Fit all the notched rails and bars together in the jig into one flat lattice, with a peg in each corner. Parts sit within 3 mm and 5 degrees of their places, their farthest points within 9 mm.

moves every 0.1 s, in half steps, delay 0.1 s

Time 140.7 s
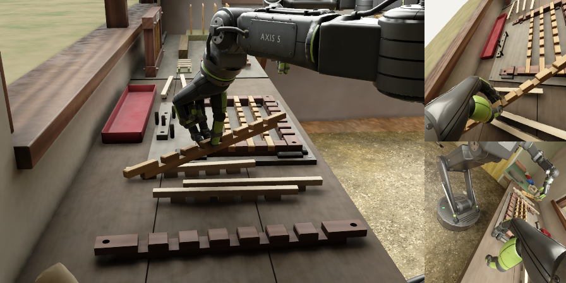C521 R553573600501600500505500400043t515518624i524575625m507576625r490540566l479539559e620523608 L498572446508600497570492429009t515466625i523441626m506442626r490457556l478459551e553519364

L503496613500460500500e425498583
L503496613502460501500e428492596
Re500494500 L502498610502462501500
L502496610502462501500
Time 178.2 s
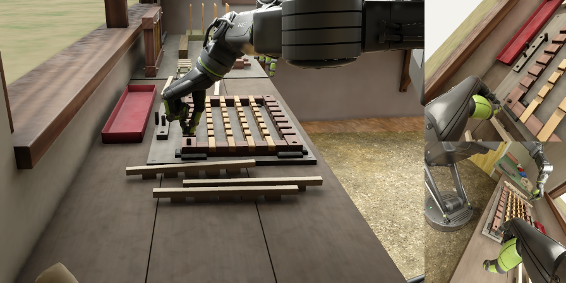C521 R543573592501600500490500400039t515510625i515584625m506543574r490540566l479539559e614523607 L487575468501600501596499470000t514460625i517450625m506456570r490459562l478461556e534516387

R415498435499534502500t500509500i500488500 L497496392t502487495i502512495m500500499e557498425
R417500436502534501500t500508500i500488500 L496498394t501489496i501510496e561496429
R417500436502534501500t500508500i500494500 L495500395t502486495i502512495
R420500436499534502500t500503500i500495500 L497502404t501493498i501507498m500500497r499500497l501499498
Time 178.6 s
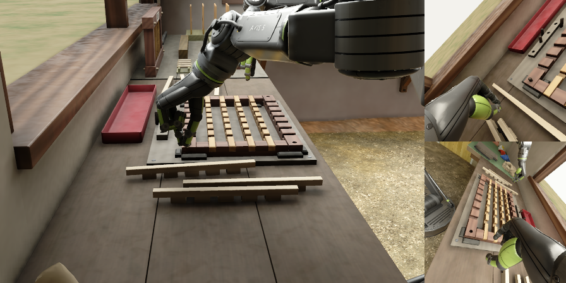C521 R525574579501600500466501406019t515522625i515570626m506543574r490540566l479539559e604523603 L486574446501600501595499470000t514459624i517450625m506456570r490459562l478461556e546516371

R417498436499536502500i500498500e444494469 L498504409t501496499i501504499
R419500437501534503500t501505498i501492498m500500499r500500499e443488467 L499514419i501504499
R416502438501534503500t500501500i500498500m500501500r499500500 L497522432t501496498r500499500
R419504437502534501500t501506499i501494499m500500499r500500499 L499528452i501504499m500500501r500500501
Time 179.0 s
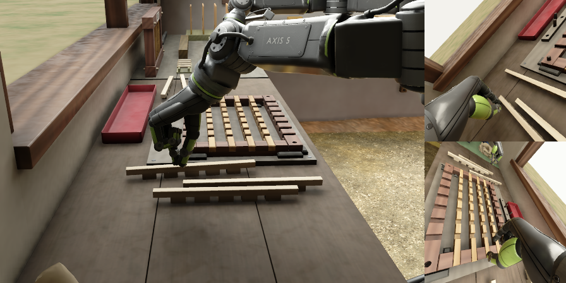C521 R507574565501600500443501418013t515527624i515565625m506543574r490540566l479539559e592522597 L485575426501600501595500470000t514460625i517449626m506456567r490459559l479460554e558517361

R416498438502534501500t501509498i501492498m500500497r500500497l500500498 L500522474
R419500440501534503500t500499500i500502500m500500501r500500501l500500501 L502516489498500499500
R421502441499534502500t499496501i499506501l500500501e439490436 Li500503499
R428504445500532500500r500500502 L503498502500500500500
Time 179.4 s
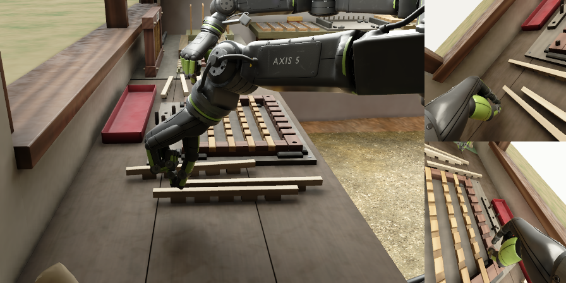C521 R489574551501600500424501435002t516534623i516558624m506543572r490540564l479539558e578521585 L485581419502600501595499470000t514460624i518449626m506456568r490459560l479460554e561519358

R436506451502528501500
R452510463502520501500 Lt501496499
R471510479501514503500
R486510492 Li501502499
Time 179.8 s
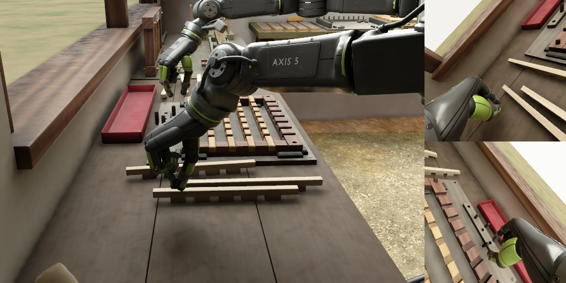C521 R475576540502600500413502451011t515528624i515565625m506544575r490540566l479539560e568520571 L485581419502600501595499470000t514460624i517449625m506456568r490459560l479460554e561518358

hold
R502500501 Lt501496498
L502498501t501497499i500499500m500500502r500500501l500501501
Lr500500502l500501502
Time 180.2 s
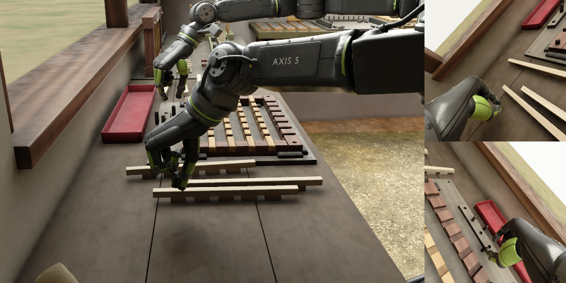C521 R473578539501600500411501454012t515528624i515565625m506544575r490540566l479539560e566521569 L485581419502600501595499470000t514462624i518451625m506456568r490459560l479460554e561518358

Lt500495499i500499500m500500502
Lt500495498
Lt500496498
hold
Lt501495499
Lt501495499m500500499r500500499l501499499
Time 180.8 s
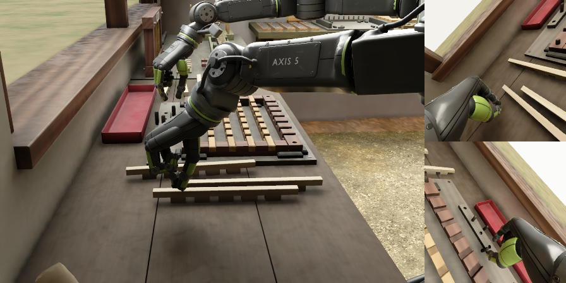C521 R473578538501600500411501454012t515528624i515565625m506544575r490540566l479539560e566521569 L485581419502600501595499470000t514462624i518451625m506456570r490459562l478461556e561518358

L502496504
hold
L502496504m500500499
L502498504t500496498
hold
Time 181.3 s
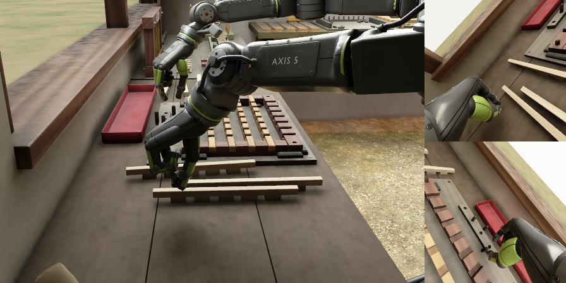C521 R473578539501600500411501454012t515528624i515565625m506544575r490540566l479539560e566521569 L485581420502600501595499470000t514462624i518451625m506456569r490459561l479460556e561518359

hold
hold
R506506501500502500500
R508514503 Lr500500499
R508522503498502499500 Ll500500499
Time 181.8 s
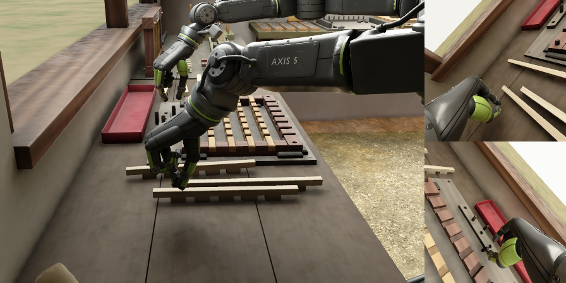C521 R473579539501600500411501454012t515528624i515565625m506544575r490540566l479539560e567521569 L485581420502600501595499470000t514462623i518451625m506456568r490459561l479460556e561518359

R506524501
R504522500500500500500
R503516499
R502508501
